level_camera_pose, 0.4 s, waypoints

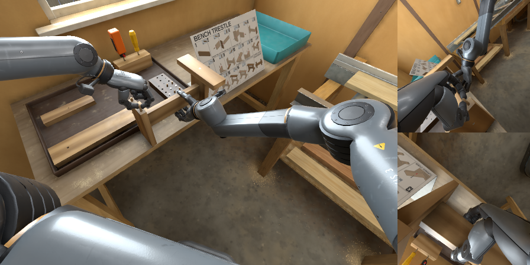R -72 518 547, -65 2 76, 2 100 -1, 63, tips 17 7 124, 27 87 125, 6 87 124, -16 87 121. L -186 423 416, 3 100 -5, -90 0 -44, 0, tips 16 -35 107, 24 -53 109, 6 -45 64, -14 -43 57. Base. Camera 1465, 0 80 60, 100 0 0
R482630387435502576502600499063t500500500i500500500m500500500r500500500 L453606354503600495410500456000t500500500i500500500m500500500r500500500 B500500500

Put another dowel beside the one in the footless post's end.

R482630387435501576501600500048t505549487i501474496m498484498r496494500 L453607354t502494498i500506497r500501501
